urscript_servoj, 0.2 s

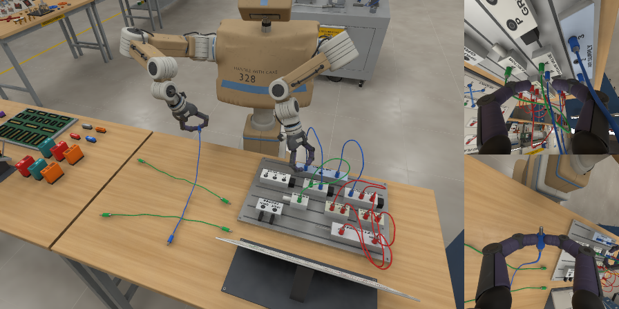R joints 120 41 -114 104 -68 45 55, 326 -219 188, -32 34 -89, -14 91 40, 6, tips 0 -13 129, 0 10 130. L joints 119 -3 -126 106 -74 5 157, 415 195 115, 30 37 -88, -82 57 -3, 31, tips 0 24 130, 0 -23 131. Torso joints 473. Base. Camera 1178 94 871, -72 -16 -68, -18 98 -4
servoj([2.0878, 0.7110, -1.9892, 1.8215, -1.1933, 0.7792, 0.9678]) # right
rq_move(242) # right
set_thumb([0.000, -0.013, 0.129]) # right
set_index([0.000, 0.010, 0.130]) # right
servoj([2.0739, -0.0557, -2.2044, 1.8441, -1.2849, 0.0806, 2.7370]) # left
rq_move(193) # left
set_thumb([0.000, 0.024, 0.130]) # left
set_index([0.000, -0.023, 0.131]) # left
set_torso([0.473])
set_base([0.000, 0.000, 0.0000])

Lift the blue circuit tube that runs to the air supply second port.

servoj([2.0577, 0.6731, -1.9389, 1.6410, -1.2027, 1.0110, 1.0213]) # right
rq_move(255) # right
set_thumb([0.000, 0.001, 0.119]) # right
set_index([0.000, -0.012, 0.114]) # right
servoj([2.1300, -0.0738, -2.1690, 1.8641, -1.2969, 0.1472, 2.7571]) # left
set_base([0.000, 0.000, -0.0002])
